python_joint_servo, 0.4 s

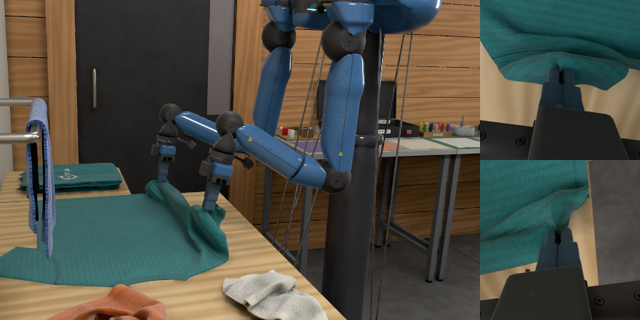R joints 15 1 111 2 -106 -14, 449 -307 873, 13 0 -99, 0 -100 0, 5. L joints -14 -6 128 -4 -109 13, 410 147 919, 23 0 -97, 0 -100 0, 4. Torso joints 703. Base. Camera 809 1505 1384, -33 -92 -23, -94 33 4
right.servo_j([0.263, 0.024, 1.944, 0.033, -1.844, -0.249])
right.gripper.move(0.005)
left.servo_j([-0.246, -0.110, 2.231, -0.064, -1.894, 0.219])
left.gripper.move(0.004)
torso.move(0.703)
base.move(0.000, 0.000, 0.000)

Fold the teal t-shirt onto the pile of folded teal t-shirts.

right.servo_j([0.232, 0.146, 1.820, 0.016, -1.900, -0.225])
right.gripper.move(0.007)
left.servo_j([-0.195, 0.079, 2.064, -0.043, -1.938, 0.175])
left.gripper.move(0.000)
